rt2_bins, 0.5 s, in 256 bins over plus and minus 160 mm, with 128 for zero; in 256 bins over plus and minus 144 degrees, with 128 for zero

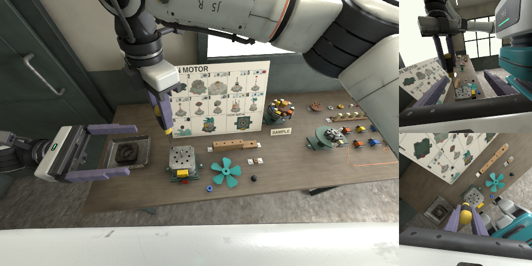R 402 90 1060, 0 0 -100, -75 -66 0, 29. L 328 177 1038, 9 -99 -6, -100 -9 0, 113. Base. Head -1 54. Camera 143 -1 1352, 59 -1 -81, -2 -100 0

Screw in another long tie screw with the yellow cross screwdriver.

0 128 129 128 128 128 184 255 128 128 128 128 128 128 31 128 128 128 128 128
